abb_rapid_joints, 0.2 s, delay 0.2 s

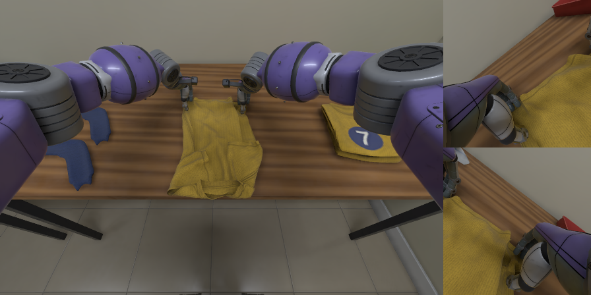R joints 119 14 -112 54 70 -44 56, 722 -78 17, 0 0 -100, 100 1 0, 40, tips 14 20 124, 21 75 125, 4 75 125, -13 76 122. L joints 115 18 -104 46 75 -41 35, 743 133 16, 1 0 -100, -100 9 -1, 41, tips 15 -19 124, 21 -75 125, 4 -75 125, -13 -75 122. Torso joints 346. Base. Head 0 52. Camera 182 0 439, 62 0 -78, 0 -100 0
T_ROB_R: MoveAbsJ [119.5,13.8,-112.5,53.9,70.0,-44.1,56.2], vmax, fine, tool0;
T_ROB_R: g_MoveTo 40.3;
T_ROB_R: Set_thumb [14.2,19.7,123.9];
T_ROB_R: Set_index [21.3,75.0,125.3];
T_ROB_R: Set_middle [3.9,75.1,125.3];
T_ROB_R: Set_ring [-12.9,75.5,121.8];
T_ROB_L: MoveAbsJ [115.4,18.1,-104.1,46.4,75.3,-40.6,35.4], vmax, fine, tool0;
T_ROB_L: g_MoveTo 41.4;
T_ROB_L: Set_thumb [14.6,-19.0,124.1];
T_ROB_L: Set_index [20.9,-75.2,125.2];
T_ROB_L: Set_middle [4.3,-75.4,125.5];
T_ROB_L: Set_ring [-12.9,-75.3,121.8];
Set_torso [345.7];
Set_base [0.0,0.0,0.0];
Set_head [0.0,51.7];

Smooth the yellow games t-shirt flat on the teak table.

T_ROB_R: MoveAbsJ [119.4,14.3,-112.8,55.2,68.8,-44.0,57.7], vmax, fine, tool0;
T_ROB_R: g_MoveTo 6.7;
T_ROB_R: Set_thumb [17.4,49.1,115.5];
T_ROB_R: Set_index [20.3,57.9,121.3];
T_ROB_R: Set_middle [4.0,65.4,122.8];
T_ROB_R: Set_ring [-12.8,69.5,121.8];
T_ROB_L: MoveAbsJ [115.3,18.8,-104.6,47.9,74.1,-40.4,37.0], vmax, fine, tool0;
T_ROB_L: g_MoveTo 6.4;
T_ROB_L: Set_thumb [17.7,-49.2,115.5];
T_ROB_L: Set_index [20.4,-58.2,121.6];
T_ROB_L: Set_middle [4.3,-65.3,122.9];
T_ROB_L: Set_ring [-12.7,-69.5,121.8];
Set_base [0.1,0.0,0.0];
Set_head [-0.1,51.7];
